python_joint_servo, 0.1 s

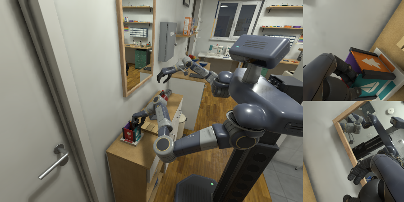R joints 82 87 -60 110 84 -63 -6, 498 -316 311, 42 -11 -90, 81 50 31, 28, tips 15 26 124, 24 69 125, 6 68 125, -10 40 66, -21 39 59. L joints 9 69 -75 82 22 -94 42, 577 40 109, 11 41 -91, -98 21 -2, 0, tips 15 -39 125, 24 -55 125, 7 -53 126, -10 -42 58, -21 -41 52. Torso joints 568. Base. Camera 318 698 712, 21 -84 -49, -96 -26 3
right.servo_j([1.437, 1.522, -1.049, 1.927, 1.468, -1.092, -0.099])
right.gripper.move(0.028)
right.move_thumb(0.015, 0.026, 0.124)
right.move_index(0.024, 0.069, 0.125)
right.move_middle(0.006, 0.068, 0.125)
right.move_ring(-0.010, 0.040, 0.066)
right.move_little(-0.021, 0.039, 0.059)
left.servo_j([0.159, 1.200, -1.312, 1.438, 0.381, -1.636, 0.728])
left.gripper.move(0.000)
left.move_thumb(0.015, -0.039, 0.125)
left.move_index(0.024, -0.055, 0.125)
left.move_middle(0.007, -0.053, 0.126)
left.move_ring(-0.010, -0.042, 0.058)
left.move_little(-0.021, -0.041, 0.052)
torso.move(0.568)
base.move(0.000, 0.000, 0.000)

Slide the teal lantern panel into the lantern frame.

right.move_thumb(0.015, 0.025, 0.124)
right.move_ring(-0.010, 0.040, 0.065)
right.move_little(-0.020, 0.038, 0.059)
left.servo_j([0.163, 1.184, -1.321, 1.436, 0.367, -1.621, 0.734])
left.gripper.move(0.001)
left.move_thumb(0.015, -0.038, 0.125)
left.move_index(0.024, -0.056, 0.125)
left.move_middle(0.007, -0.055, 0.126)
left.move_ring(-0.010, -0.041, 0.057)
